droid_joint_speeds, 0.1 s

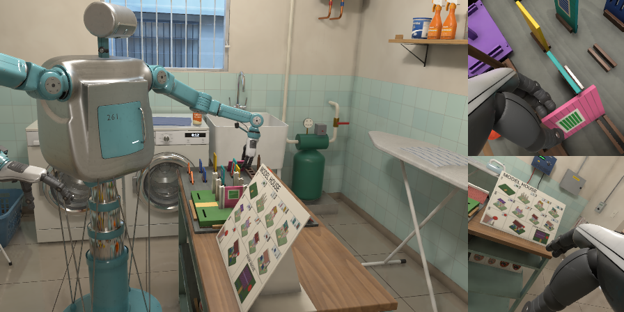R joints 6 114 -55 110 -144 -34 -122, 337 -431 1029, 16 36 -92, 88 38 30, 96, tips 15 -12 123, 21 106 124, 4 106 125. L joints 7 64 -2 53 74 -83 -73, 246 654 871, -50 24 -83, -60 60 53, 28, tips 15 -25 124, 24 -68 125, 6 -68 125. Torso joints 395. Base. Camera 1279 -980 1450, -53 80 -27, 83 56 4

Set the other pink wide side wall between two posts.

[0.00, 0.00, 0.00, 0.00, 0.00, 0.00, 0.00, 0.00, 0.000, 0.000, 0.000, 0.000, 0.000, 0.000, 0.000, 0.000, 0.000, 0.03, -0.08, -0.03, -0.21, -0.03, 0.11, -0.17, 0.71, 0.000, 0.000, 0.000, 0.000, 0.000, 0.000, 0.000, 0.000, 0.000, 0.000, 0.000, 0.000, 0.00]
